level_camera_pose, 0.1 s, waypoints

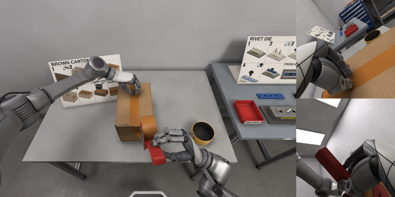R 25 434 155, -100 1 -6, -5 -83 56, 16, tips 16 34 134, 25 68 136, 7 65 135, -11 61 130. L -78 596 514, 26 96 2, -96 26 -6, 4, tips 17 -40 135, 25 -61 136, 7 -61 135, -11 -61 131. Base. Head 0 52. Camera 1589, 0 79 62, 100 0 0
R506609289400501494495417556016t500500500i500500500m500500500r500500500 L480649378526596502404526494004t500500500i500500500m500500500r500500500 B500500500 E500500

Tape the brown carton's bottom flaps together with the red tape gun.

R516605291400500494496419559001t500543479i497474489m499491496r500494498 L480651378526597502404526494018t497514503i500500499 E499500
